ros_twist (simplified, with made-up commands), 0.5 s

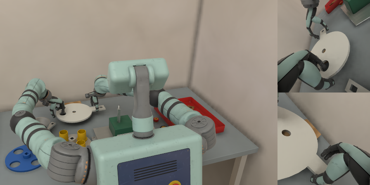R 730 8 48, 0 0 -100, 100 4 0, 52, tips 13 7 104, 20 71 105, 5 72 105. L 710 204 47, 0 0 -100, -46 89 0, 21, tips 12 -16 104, 13 -62 105, 6 -37 63. Base. Camera -561 295 812, 82 -34 -45, -36 -93 5

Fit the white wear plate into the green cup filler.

right_twist: {linear: {x: 0.000, y: 0.000, z: -0.014}, angular: {x: 0.00, y: 0.00, z: 0.00}}
right_gripper: {position: 0.051}
right_thumb: {thumb_x: 0.000, thumb_y: 0.003, thumb_z: 0.000}
right_index: {index_x: 0.000, index_y: -0.004, index_z: 0.000}
right_middle: {middle_x: 0.000, middle_y: -0.002, middle_z: 0.000}
left_twist: {linear: {x: -0.001, y: -0.001, z: -0.014}, angular: {x: 0.00, y: 0.00, z: 0.00}}
left_gripper: {position: 0.021}
left_thumb: {thumb_x: 0.000, thumb_y: -0.003, thumb_z: 0.000}
left_index: {index_x: 0.000, index_y: 0.004, index_z: 0.000}
left_middle: {middle_x: 0.000, middle_y: 0.000, middle_z: 0.000}
cmd_vel: {linear: {x: 0.000, y: 0.000}, angular: {z: 0.000}}
